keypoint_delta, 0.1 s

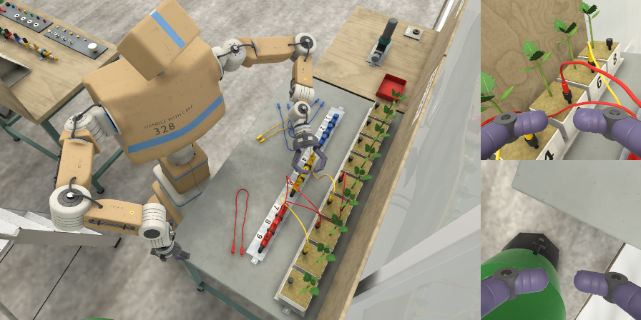R -230 1117 294, 0 100 0, 99 0 -13, 19, tips 0 -18 130, 0 18 130. L 255 1011 560, 16 34 -93, -97 20 -9, 18, tips 0 17 130, 0 -17 130. Base. Camera 2083, 0 85 52, 100 0 0

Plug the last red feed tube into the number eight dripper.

R502502500502500501501499497i500500500 L505486524481536520462518498t500500500i500500500 B500500500
